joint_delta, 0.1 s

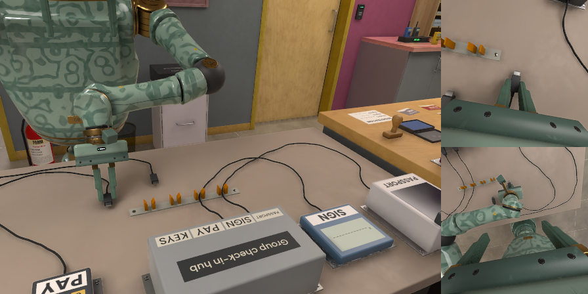R joints 131 5 -90 90 -93 113 -133, 364 47 365, 0 0 -100, 3 -100 0, 110. L joints 74 23 -93 107 72 -100 120, 471 53 21, 42 0 -91, 0 -100 1, 17. Torso joints 337. Base. Camera 1121 56 464, -82 35 -45, 36 93 5

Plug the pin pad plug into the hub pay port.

R500498500499500500500500 L521536515529530490491484 B500500500
